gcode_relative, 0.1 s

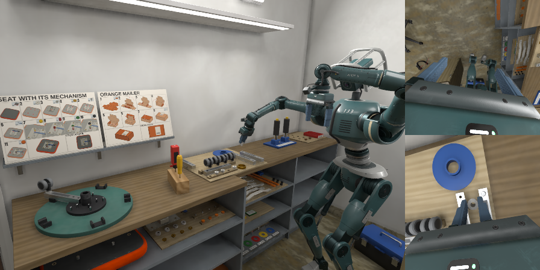R 465 -504 911, 16 -37 -91, -91 -41 0, 24. L 430 213 1202, 0 0 -100, 0 -100 0, 110. Base. Camera 1171 1122 1408, -23 -94 -25, -97 24 1

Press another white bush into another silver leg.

T1 G91 G1 X-5.8 Y-7.4 Z-11.8 A-0.1 B-0.1 C0.0 S0.0
